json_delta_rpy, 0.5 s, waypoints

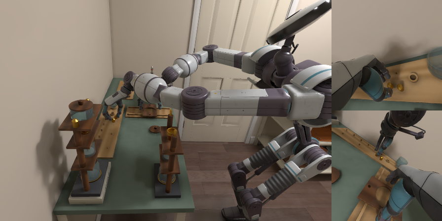R 719 -339 42, 0 -1 -100, 100 0 0, 108, tips 21 -7 153, 34 122 155, 9 122 154. L 940 -205 43, 0 1 -100, -91 -41 0, 28, tips 22 -34 153, 34 -82 154, 9 -82 155. Base. Camera 745 845 679, -10 -87 -49, -99 7 8

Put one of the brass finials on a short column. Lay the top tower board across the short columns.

{"right": {"position": {"x": -0.5, "y": -0.1, "z": -16.2}, "rotation": {"roll": 0.0, "pitch": 0.0, "yaw": 0.1}, "grip": 0.81, "thumb": {"thumb_x": 0.2, "thumb_y": 6.6, "thumb_z": 0.1}, "index": {"index_x": -0.1, "index_y": -4.9, "index_z": 0.1}, "middle": {"middle_x": 0.0, "middle_y": -8.2, "middle_z": 0.0}}, "left": {"position": {"x": 0.8, "y": -1.0, "z": -17.4}, "rotation": {"roll": 0.0, "pitch": -0.1, "yaw": 0.0}, "grip": 0.14, "thumb": {"thumb_x": 0.1, "thumb_y": -5.7, "thumb_z": 0.0}, "index": {"index_x": 0.0, "index_y": 4.5, "index_z": 0.0}, "middle": {"middle_x": 0.0, "middle_y": 8.2, "middle_z": 0.1}}, "base": {"forward": 0.2, "left": 0.0, "turn_left": 0.0}}
